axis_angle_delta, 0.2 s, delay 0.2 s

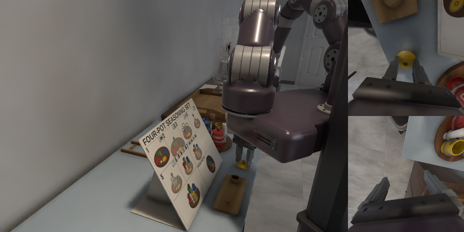R 449 -263 200, 0 0 -100, 43 90 0, 94. L 266 -14 30, 0 0 -100, 95 30 0, 38. Base. Camera -434 629 582, 84 -39 -37, -42 -91 1

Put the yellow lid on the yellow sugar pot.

right position: 0.0 0.0 0.0; rotation: -0.82 -0.57 0.04 0.1; gripper: 9.4
left position: -0.1 0.0 -0.2; gripper: 1.1
base: 0.0 0.0 0.0
